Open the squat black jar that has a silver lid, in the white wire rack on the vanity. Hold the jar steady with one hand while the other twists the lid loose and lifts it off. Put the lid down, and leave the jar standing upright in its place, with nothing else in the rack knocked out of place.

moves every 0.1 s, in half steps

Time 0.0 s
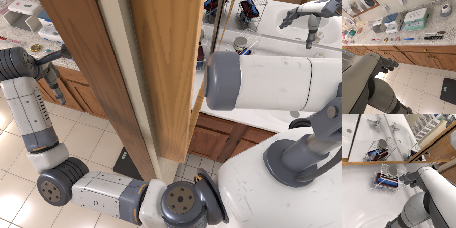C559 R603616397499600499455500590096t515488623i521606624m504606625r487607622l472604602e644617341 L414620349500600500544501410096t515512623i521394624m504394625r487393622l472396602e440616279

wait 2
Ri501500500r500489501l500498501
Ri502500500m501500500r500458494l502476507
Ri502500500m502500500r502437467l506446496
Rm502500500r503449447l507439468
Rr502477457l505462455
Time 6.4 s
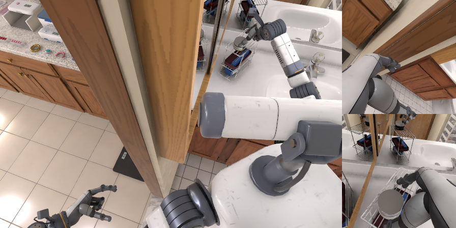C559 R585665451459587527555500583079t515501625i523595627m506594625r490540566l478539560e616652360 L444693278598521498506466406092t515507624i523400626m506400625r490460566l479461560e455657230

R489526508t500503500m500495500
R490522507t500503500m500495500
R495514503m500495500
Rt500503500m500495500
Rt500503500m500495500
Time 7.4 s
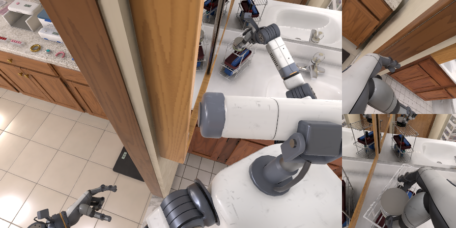C559 R583670453459587528556500583067t515508625i524602626m506579626r490540566l478539560e614654360 L444693278598521498506466406092t515507624i523400626m506400625r490460566l479461560e455657230

Rt500507500i500498501m500496499r500500499l500500499
Rt501526497i499488503m500488497r500500497l501500498
Rt503541490i499479503m500479493l501500497
Rt503543487i499479502m500476491r500500497
Rt502541486i499484500m500470489r500500497l501500497
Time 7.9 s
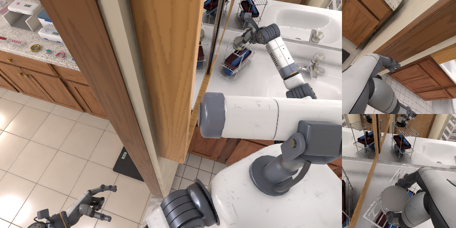C559 R583670453459587528556500583052t517517624i523586628m506582626r490540563l479539557e614654360 L444693278598521498506466406092t515507624i523400626m506400625r490460566l479461560e455657230

Rt501540486i499487498m499466488r500500497
R500494500r500500497l500500498 L504502499500500497500
R497466492501496502500t501541486r500500497l500500498e510484503 L524512495500498490500
R495438479502490503500 L546524492499496481500
R490442448505470511500t500542485r500501498l500501498 L567532487498496472500
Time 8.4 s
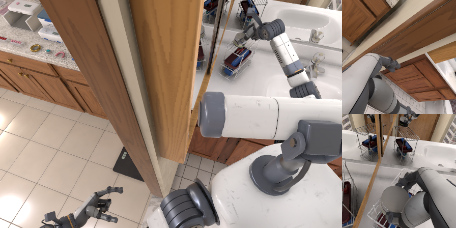C559 R582662449455585526550500586051t518516625i522584627m504580626r490540559l479540554e616651360 L451696277599511500504465406092t515507624i523400626m506400625r490460566l479461560e458659228

R481464418508448519500 L581540487497494465500
R476486404511436522500 L589544484496494463500
R474496401511432522500t499542485i500490500r500501498l500501498 L592544484496494463500
R473502399512432521500e545526439 L594544487499494464500
R474506401513432522500e519542447 L594544490499494464500
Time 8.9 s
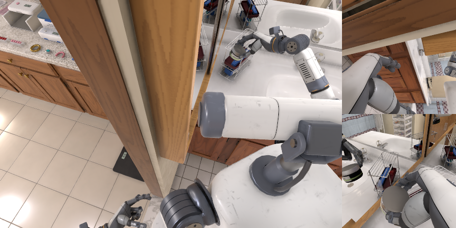C559 R573658422432573501493493599051t517516625i522584627m503581626r490541556l478541551e633655344 L476706273597477506496462408092t515507624i523400626m506400625r490460566l479461560e473669223

R475520395512434524500t498541485r499502499e503554449 L594544495500494466500
R475532388512436521500e491560450 L596542504501492470500
R478546386511442519500 L595540514503492473500
R482558388510448517500 L594538522505492477500
R485566393509456513500 L589532535507490485500
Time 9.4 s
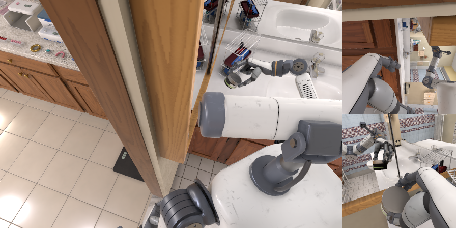C559 R566669392428563470446476581051t515516624i522583627m503581626r490543556l478541551e631670329 L501716275587451512493466406092t515507624i523400626m506400625r490460566l479461560e490679226

R487572394508460511500 L585530548509488491500e551526523
R487576394508462511500 L582526557509488496500
R488574396508464511500 L574522563508488497500
R488574396509464509500 L567520570507488500500e535520536
R487574394509464509500 L562518574507490503500e524518537
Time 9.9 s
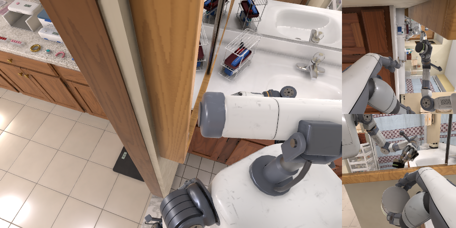C559 R562689362436560452425464555051t515516624i522583628m503581626r490543556l478541551e627680312 L522722293583447517503474404092t515507624i523400626m506400625r490460566l479461560e503686234

R486570400507464510500 L552516571506490505500
R487570402507464510500 L545514571503490505500
R489566408509468509500 L540512567502492506500
R490558416509472509500 L534510562500494507500
R491550425507474507500t499542486m502467488 L529508555499494506500
